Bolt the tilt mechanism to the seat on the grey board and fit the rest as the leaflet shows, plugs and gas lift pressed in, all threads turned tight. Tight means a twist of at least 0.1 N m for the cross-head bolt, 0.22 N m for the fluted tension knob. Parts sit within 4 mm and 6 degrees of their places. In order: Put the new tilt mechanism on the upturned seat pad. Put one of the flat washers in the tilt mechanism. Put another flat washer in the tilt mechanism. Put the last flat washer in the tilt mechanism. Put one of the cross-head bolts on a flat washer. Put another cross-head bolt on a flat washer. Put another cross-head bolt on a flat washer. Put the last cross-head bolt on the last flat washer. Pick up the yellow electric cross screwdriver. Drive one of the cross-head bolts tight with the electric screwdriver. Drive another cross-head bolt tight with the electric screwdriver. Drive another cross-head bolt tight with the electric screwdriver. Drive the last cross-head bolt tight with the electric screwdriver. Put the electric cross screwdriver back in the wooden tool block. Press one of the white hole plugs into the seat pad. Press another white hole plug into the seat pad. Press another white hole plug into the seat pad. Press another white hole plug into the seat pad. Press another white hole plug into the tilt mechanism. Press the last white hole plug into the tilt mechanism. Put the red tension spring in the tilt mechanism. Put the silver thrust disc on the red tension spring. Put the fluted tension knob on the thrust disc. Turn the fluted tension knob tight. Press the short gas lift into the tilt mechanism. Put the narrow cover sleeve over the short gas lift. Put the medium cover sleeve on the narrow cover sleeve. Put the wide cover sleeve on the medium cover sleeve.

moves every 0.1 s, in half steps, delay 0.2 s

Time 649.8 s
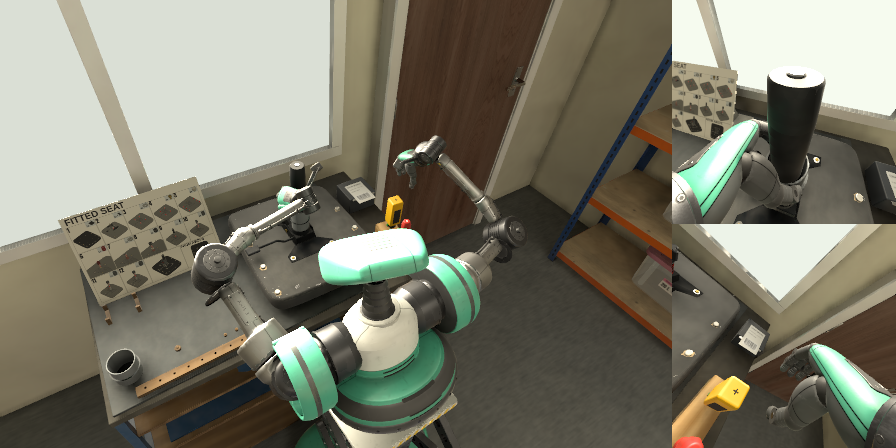C544 R564712526511599510461495592055t515512625i521582626m504582626r487583622l472585609e627714461 L474725508525579555591501458060t515491624i524417625m506416625r490458556l478459551e433683403

L501510498
L501510498e500500500
L500510500i498512499m501511499r500499499l500499500e502498501
L500510500
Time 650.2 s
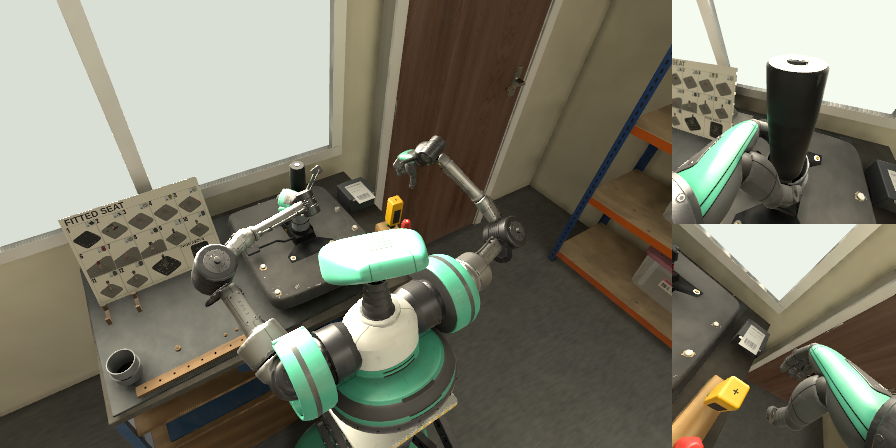C544 R564712526511599510461495592055t515512625i521582626m504582626r487583622l472585609e627714461 L474727508525579555591501458060t515491624i524417625m506416625r490458556l478459551e433684403

L498512499
L501512498
L500506500
L500498500
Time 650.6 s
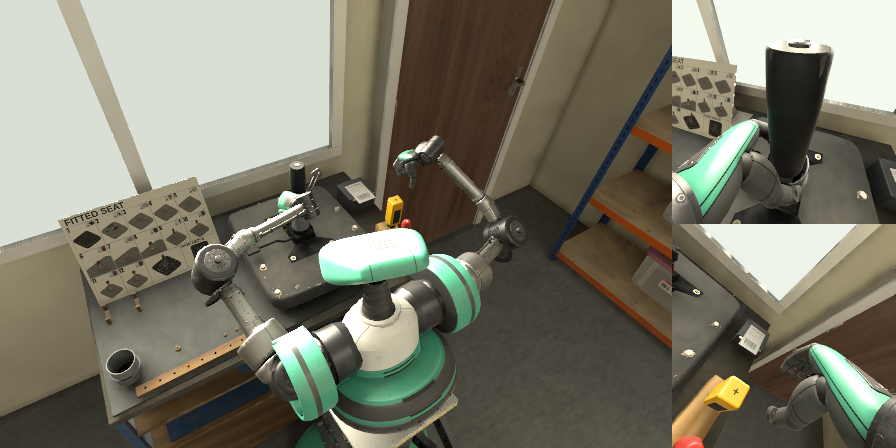C544 R564712526511599510461495592055t515512625i521582626m504582626r487583622l472585609e627714461 L474729508525579556591501458060t515491624i524416625m507415626r490457556l478458551e433684403

hold
hold
hold
hold
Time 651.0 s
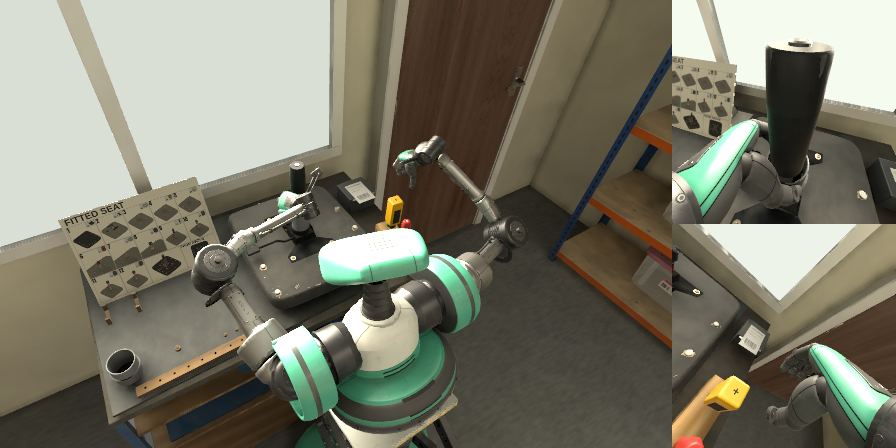C544 R564712526511599510461495592055t515512625i521582626m504582626r487583622l472585609e627714461 L474729508525579555591501458060t515491624i524416625m507415626r490457556l478458551e433684403

hold
L499500497t501485499i499508500m499508499
Lt500497500i500502500m500502500
Lt500501500i500499500m500499500
Lt500501500i500499500m500498500
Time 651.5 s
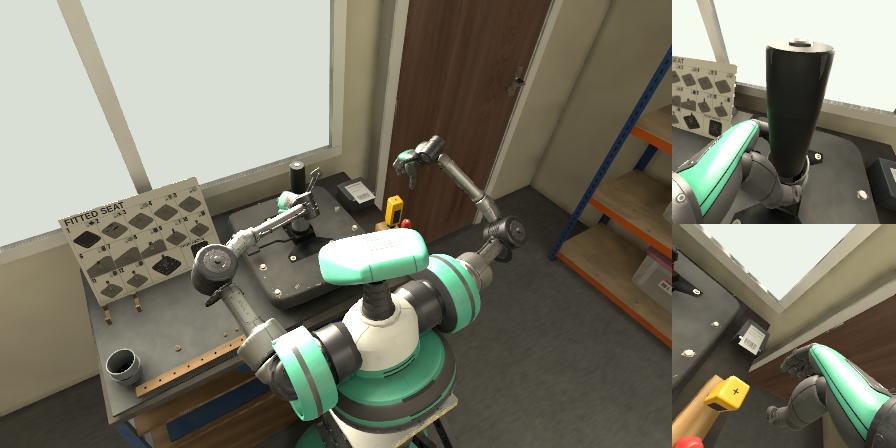C544 R564712526511599510461495592055t515512625i521582626m504582626r487583622l472585609e627714461 L474729508525579555591501458062t515492624i524416625m507415626r490457556l478458551e433684403

Lt500501500i500498500m500498500
L497496496t500502500i500497500m500497500
L490486476t500506500i500493500m500494500r500501502l500501501
L479474452t500503500i500497500m500497500
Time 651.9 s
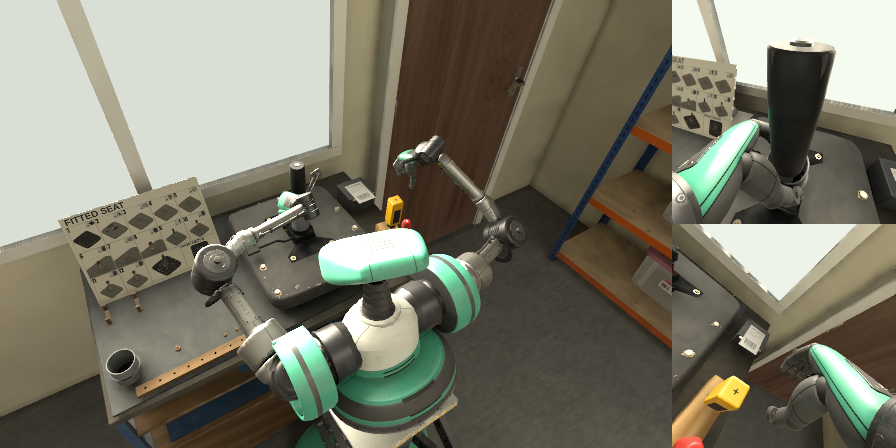C544 R564712526511599510461495592055t515512625i521582626m504582626r487583622l472585609e627714461 L474729508525579555591501458066t515494624i524414625m507413626r490457556l478458551e432684403

L461470430t500506500i500493500m500494500r500502506l501502505
L446472420t500507500i500493500m500493500r500501504l501501504e446488420
L436482417500498500500i500493500l501502504e448492412
L432490417r500502503l501502503e452504410
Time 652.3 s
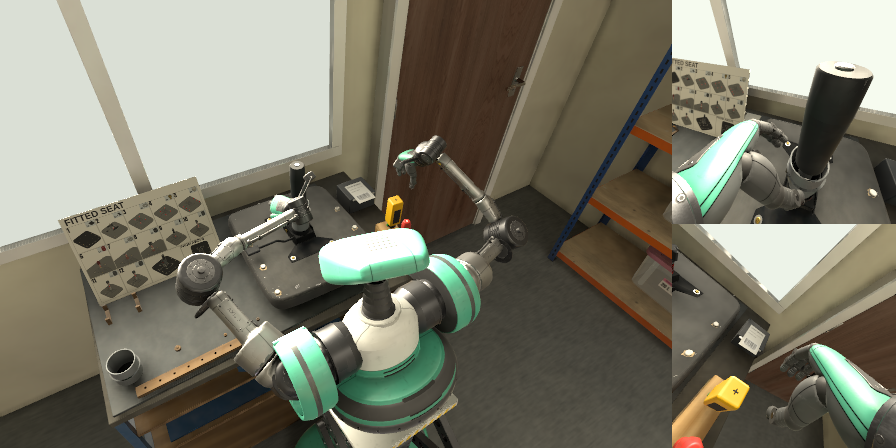C544 R564712526510599510461495592055t515512625i521582626m504582626r487583622l472585609e627714461 L466723495525579556591501458080t515501624i524405626m507406626r490459561l478460555e423682390

L428498419498498499500r500502503e453516406
L424498422498496499500m499499500r500501503l500500502e458522402
L424502422e467528402
L424506422499498502500r500500502e473536399
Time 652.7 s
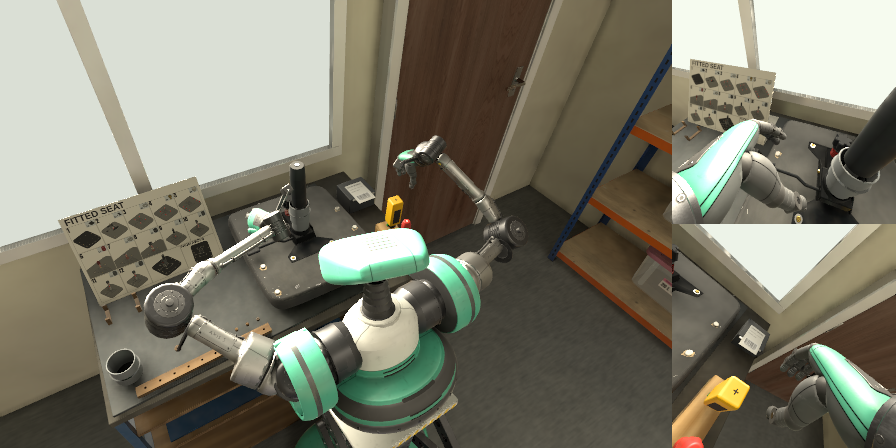C544 R564712526510599510461495592055t515512625i521582626m504582626r487583622l472585609e627713461 L448722475524579556592500460088t515504624i524402625m506402626r490461564l479462558e413684370

L422508425499498502500r500499502l500499501e480542395
L422510425498498499500e489548396
L424512426498496499500e498550401
L424516426
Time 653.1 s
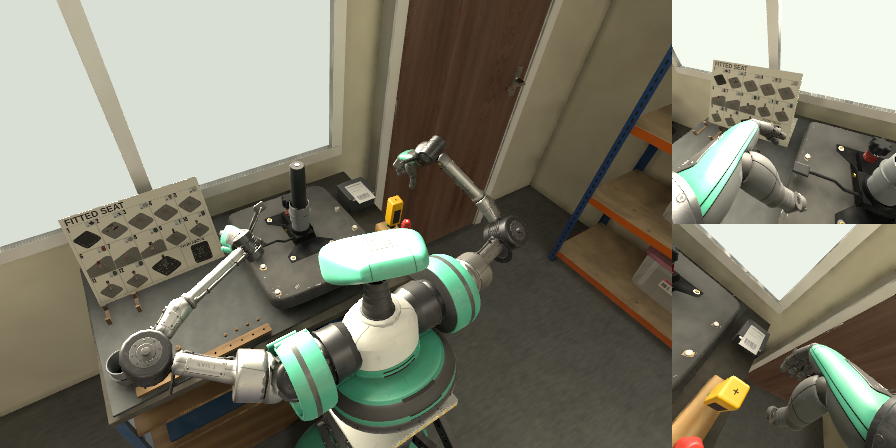C544 R564712526510599510461495592055t515512625i521582626m504582626r487583622l472585609e627714461 L434724461523579557592500461088t515504624i524402625m506402626r490460566l478461559e408694347

L424516426499498502500
L422518425500496500500
L423520428
L423522428498496499500
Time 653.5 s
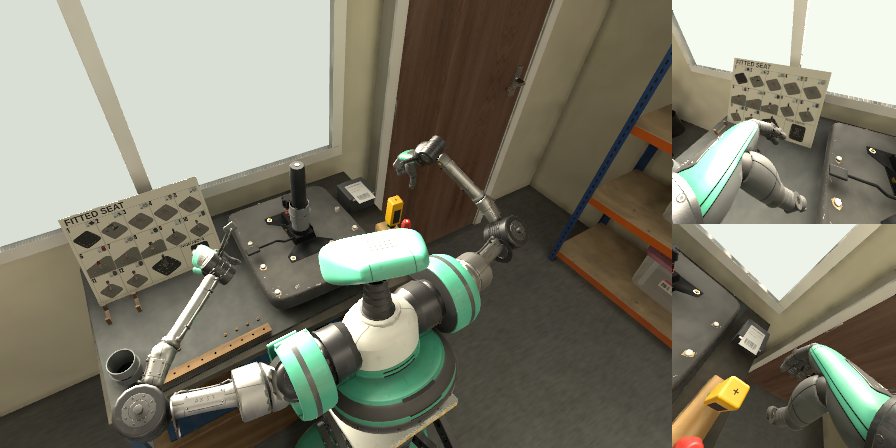C544 R564712526510599510461495592055t515512625i521582626m504582626r487583622l472585609e627714461 L415728443522579557593500464088t515504624i524402625m506402626r490460566l478461559e412707326

L423524428e541554434
L425526429499498502500
L424528431499498502500
L425530429500496500500
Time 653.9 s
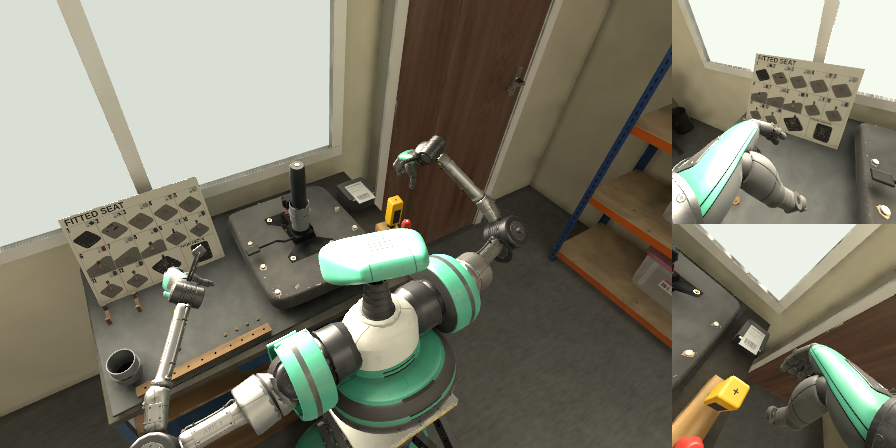C544 R564712526510599510461495592055t515512625i521582626m504582626r487583622l472585609e627714461 L401732430521579557594500465088t515504624i524402625m506402626r490460566l478461559e420718311

L425532429500496500500e541536463
L427536430
L427538433500496500500
L427542433e527516480
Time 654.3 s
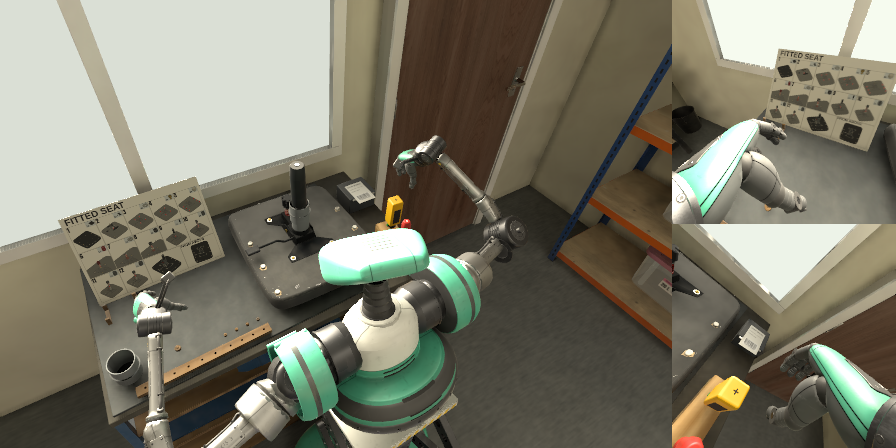C544 R564712526510599510461495592055t515512625i521582626m504582626r487583622l472585609e627713461 L384739415520579558594500467088t515504624i524402625m506402626r490460566l478461559e429725302

L429544434e521516486
L431548435499496502500e520518488
L433552436e516514491
L440554440e509508496
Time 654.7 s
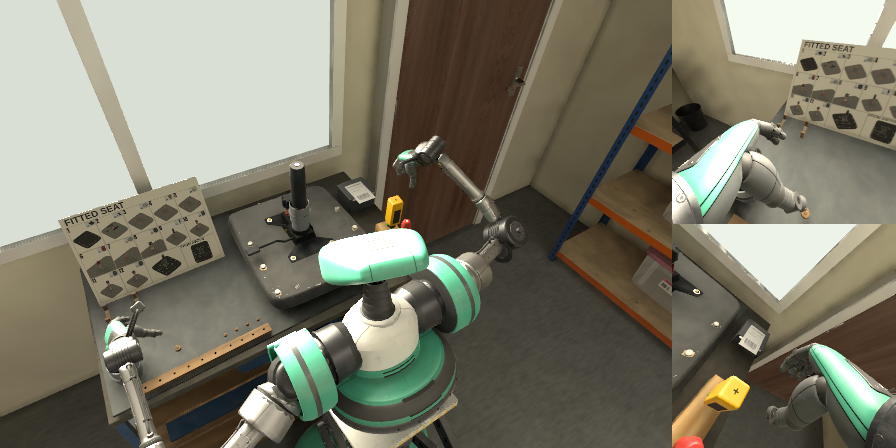C544 R564712526511599510461495592055t515512625i521582626m504582626r487583622l472585609e627714461 L368749400519579558595500469088t515504624i524402625m506402626r490460566l478461559e434729298

L452550451498498499500e505508498
L466538466
L482520483
hold
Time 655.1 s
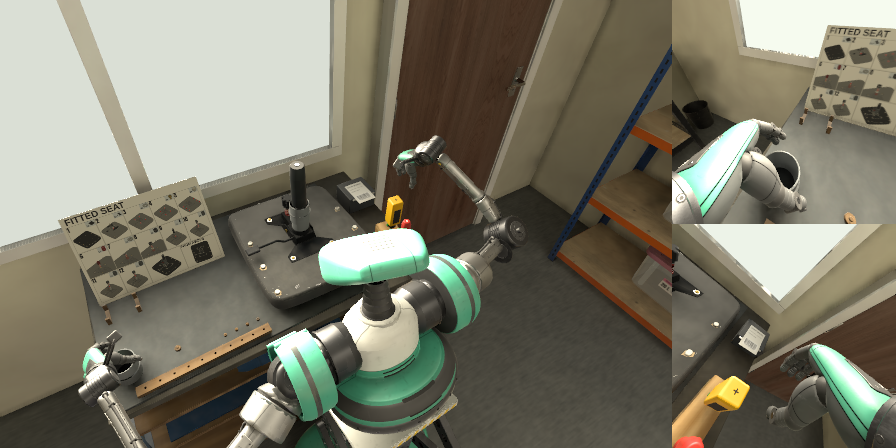C544 R563712526511599510461495592055t515512625i521582626m504582626r487583622l472585609e627714461 L357760389518580558595499470088t515504624i524402625m506402626r490460566l478461559e436731298

L500498500
hold
L500502500
L500518500
L500534500t500497500i500502500m500502500
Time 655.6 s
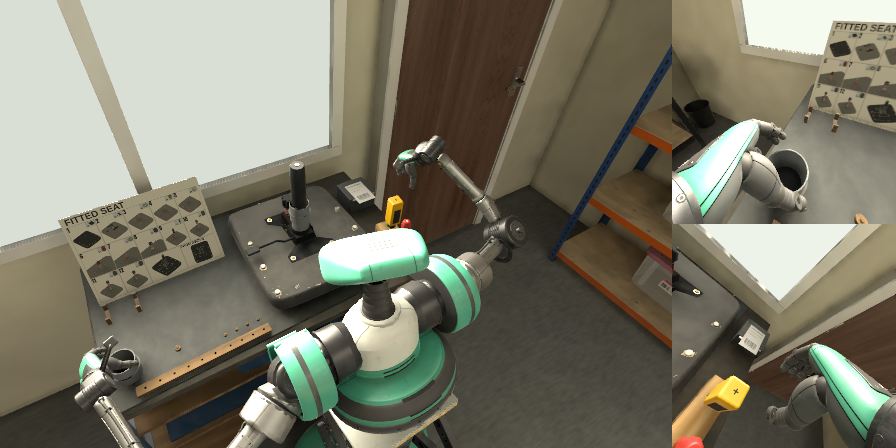C544 R564712526511599510461495592055t515512625i521582626m504582626r487583622l472585609e627714461 L357760389518580558596500470088t515504624i524402625m506402626r490460566l478461559e436731298

L500534500t500495500i500505500m500504500
L500526500
L500514500t500495500i500504500m500504500
Lt500495500i500504500m500504500
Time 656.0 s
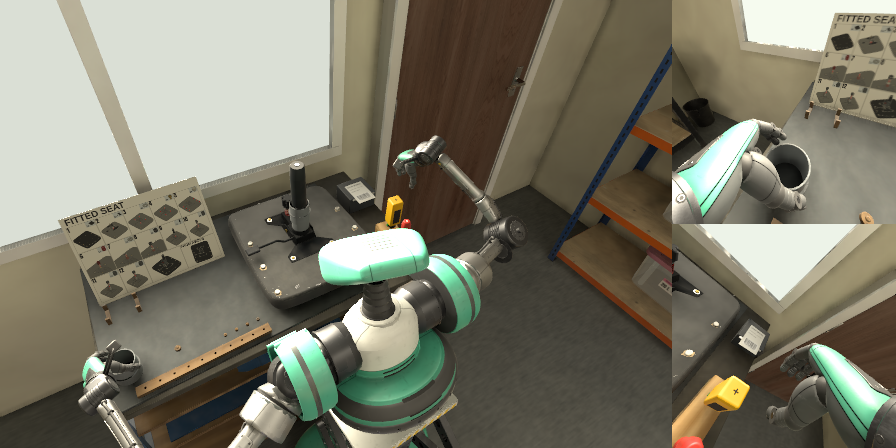C544 R564712526511599510461495592055t515512625i521582626m504582626r487583622l472585609e627714461 L357767389518580558596500470081t515501624i524406626m506404626r490460566l478461559e436731298

Lt500495500i500504500m500504500
Lt500495500i500504500m500505500
Lt500501500i500499500m500505500
Lt500497500i500501500m500501499
Lt500487500i499506500m500504499r500500498l500500499
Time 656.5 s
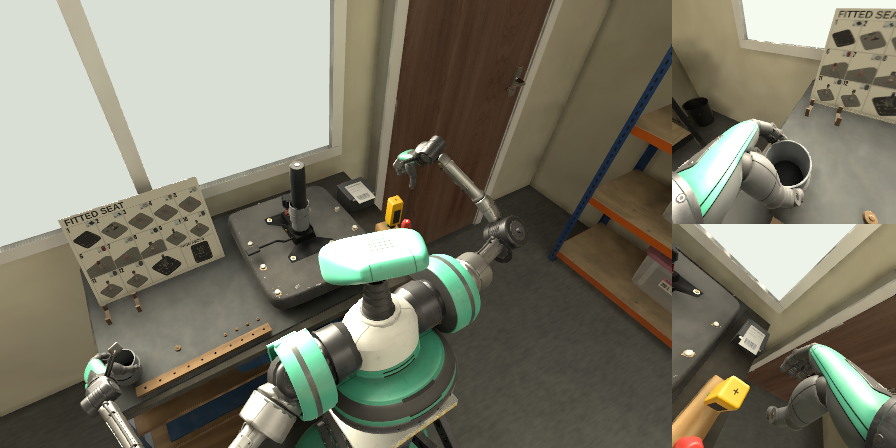C544 R564712526511599510461495592055t515512625i521582626m504582626r487583622l472585609e627714461 L357768389518580558596500470072t515497624i524410625m506410626r490460566l478461559e436731298

Lt501477499i499510500m500508499r500500497l501500497
Lt501477498i499511500m500510499
Lt501477498i499512500m500512499r500500497
Li499513500r500500497l501500498
Ll500500498
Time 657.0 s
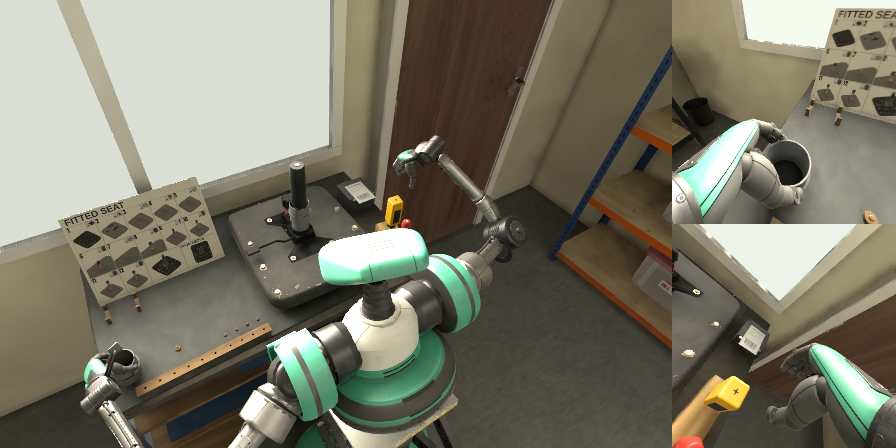C544 R564712526511599510461495592055t515512625i521582626m504582626r487583622l472585609e627714461 L357768389518580558596500470068t515493624i524411625m506410625r490460563l479461556e436731298

Lm500512499r500500497l500500498
Ll500500498
L500494500r500500497l500499498
L504470502
L508440507e501498498
L514414512r499499498l500499498e494494503
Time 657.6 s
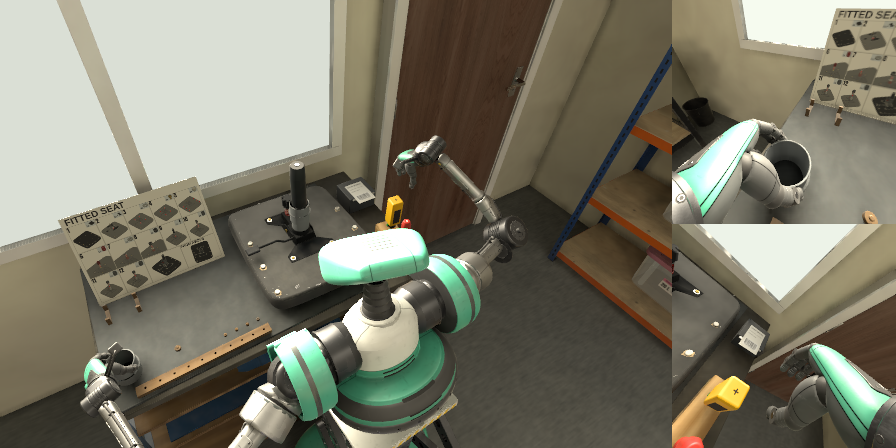C544 R563712526511599510461495592055t515512625i521582626m504582626r487583622l472585609e627714461 L357765389518580558596500470068t515494624i524411625m506410625r491460558l479460553e436730298

L517398519500502500500e487490507
L523392524e484488509
L526394528500502500500r500498499
L528394532
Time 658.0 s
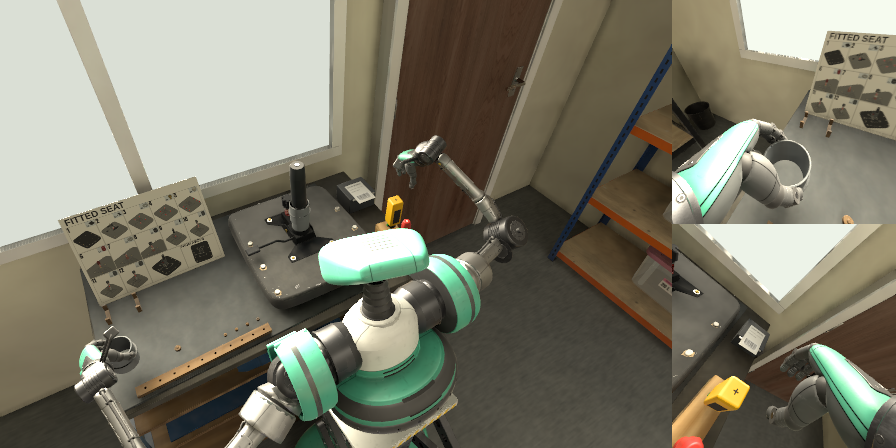C544 R564712526511599510461495592055t515512625i521582626m504582626r487583622l472585609e627714461 L360748392518580557595500470068t515494624i524411625m506410625r490459557l478459551e434729299

L534400534500504500500
L538402539
L540404543e465474531
L544408545501504498500e463472534
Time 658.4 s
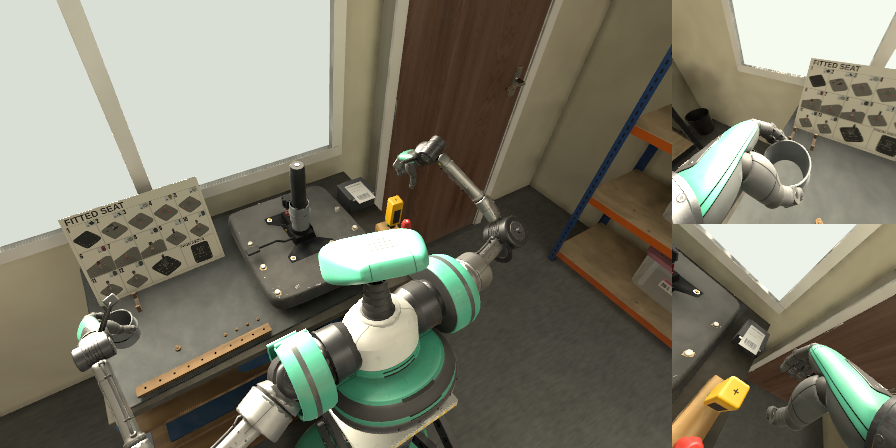C544 R564712526511599510461495592055t515512625i521582626m504582626r487583622l472585609e627714461 L367726399519580557595500469068t515494624i524411625m506410625r490457556l478459551e428723303

Re500500500 L546410548e464468537
L551416553
L554416555502502501500
L560428558500504500500
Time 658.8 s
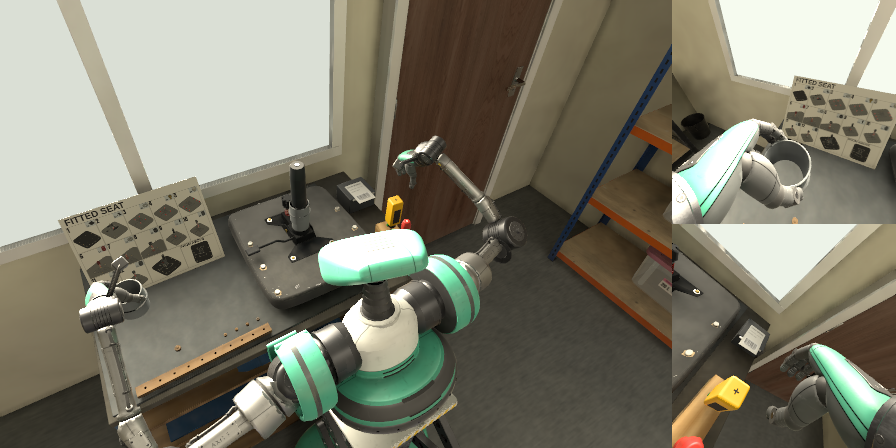C544 R564712526511599510461495592055t515512625i521582626m504582626r487583622l472585609e627714461 L376706409520580557594500467068t515494624i524411625m506410625r490457556l478459551e420716311

L561430563
L562434566500502500500
L564438567
L567444569500504500500e484444558
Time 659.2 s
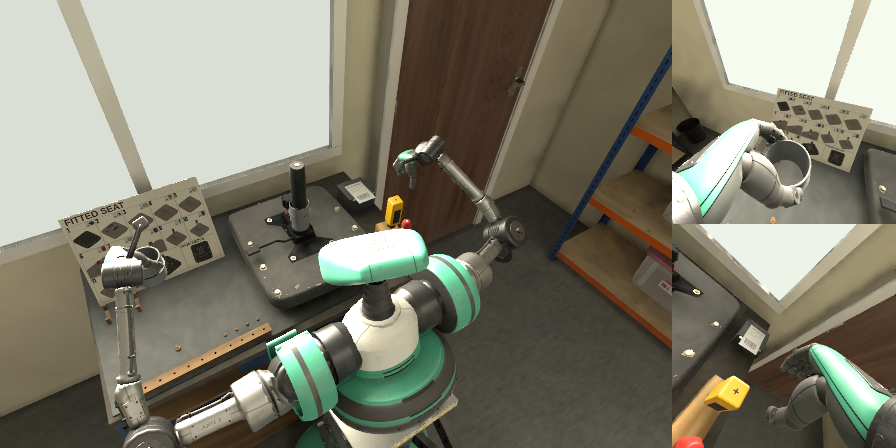C544 R564712526511599510461495592055t515512625i521582626m504582626r487583622l472585609e627714461 L391689424521580556594500465068t515494624i524411625m506410625r490457556l478459551e413705322

L571448571e490440560
L572452572502502501500e495442563
L571460573502502501500e499446564
L573464574500502500500
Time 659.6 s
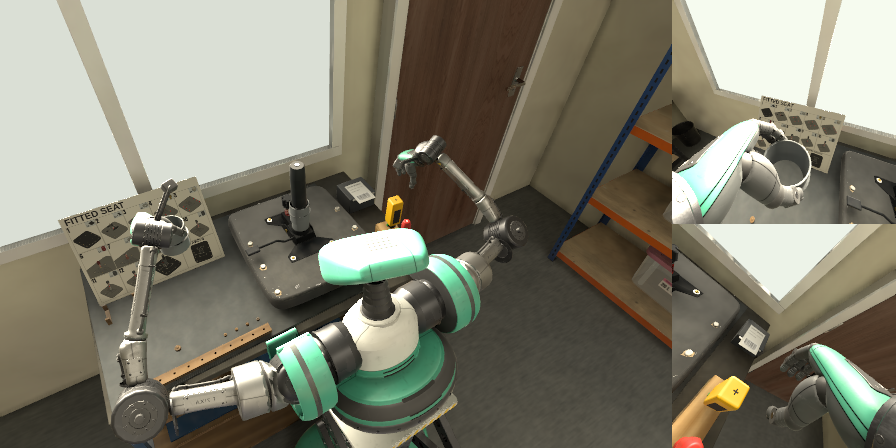C544 R564712526511599510461495592055t515512625i521582626m504582626r487583622l472585609e627714461 L404678437522580556593500464068t515494624i524411625m506410625r490457556l478459551e411692336

L575468575500504500500
L577472576
L577476576e521450573
L576480578500502500500e527454572
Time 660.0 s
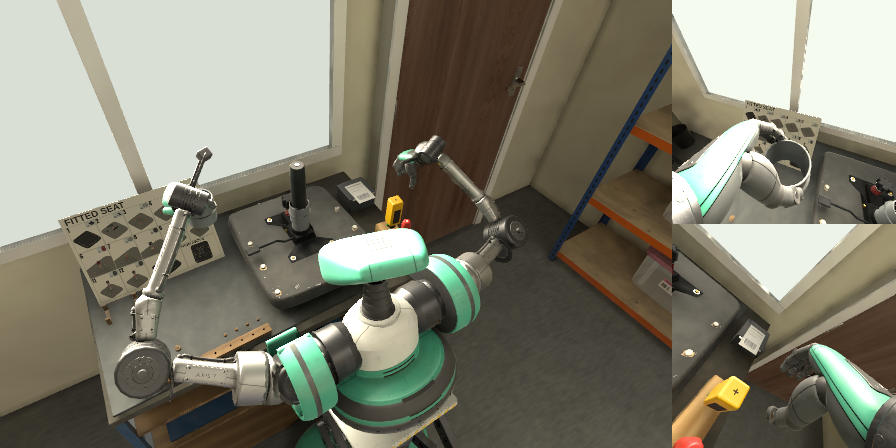C544 R564712526511599510461495592055t515512625i521582626m504582626r487583622l472585609e627714461 L420671453522580555592500462068t515494624i524411625m506410625r490457556l478459551e413681352

L576482578e533456573
L578488579503502499500e537464575
L578490577503502499500e541468575
L578496577500504500500e545472575
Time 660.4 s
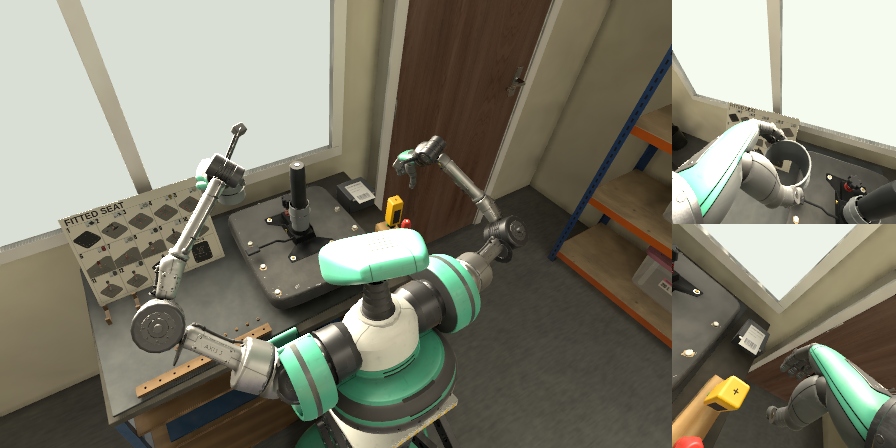C544 R564712526511599510461495592055t515512625i521582626m504582626r487583622l472585609e627714461 L437667470523581555592500461068t515494624i524411625m506410625r490457556l478459551e420671368

L578496577e553474575
L578502579e558480573
L578506579502502501500e561486572
L578508579e564494570
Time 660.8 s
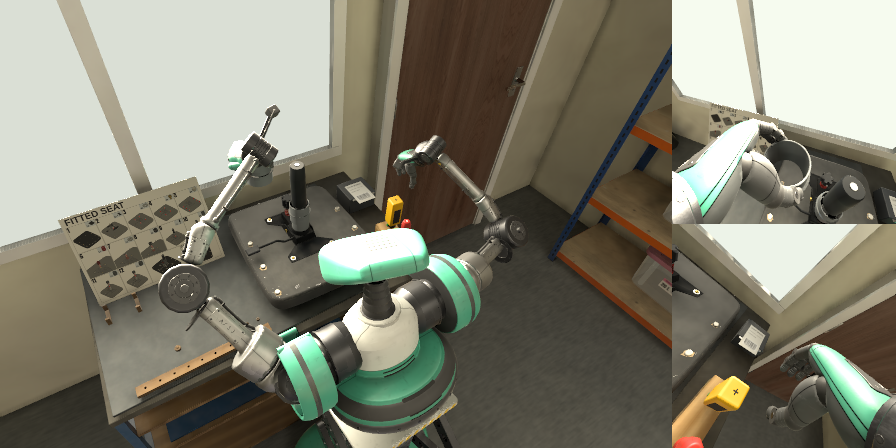C544 R564712526511599510461495592055t515512625i521582626m504582626r487583622l472585609e627714461 L454666487524581554591500459068t515494624i524411625m506410625r490457556l478459551e431666385

L574510573e569496565
L560512560e560502553
L544508545e546502537
L522504521
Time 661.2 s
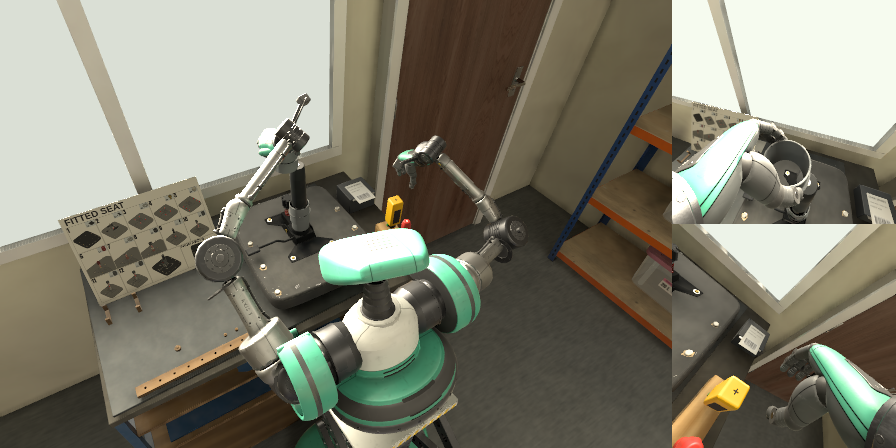C544 R564713526511599510461495592055t515512625i521582626m504582626r487583622l472585609e627714461 L470669504524581554591501458068t515494624i524411625m506410625r490457556l478459551e445665399

L507502504
hold
L498498499
hold
